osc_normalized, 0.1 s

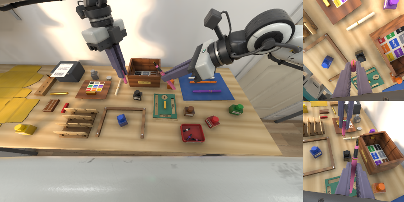R 441 -58 181, 30 64 -71, 90 -43 0, 12. L 468 119 173, -11 -12 -99, 89 -44 -5, 13. Base. Head 0 56. Camera 141 0 454, 56 0 -83, 0 -100 0

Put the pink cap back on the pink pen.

[0.000, 0.000, 0.000, 0.000, 0.000, 0.000, 1.00, 0.022, -0.074, 0.130, -0.124, 0.121, 0.182, 1.00, 0.000, 0.000, 0.000, 0.000, 0.000]
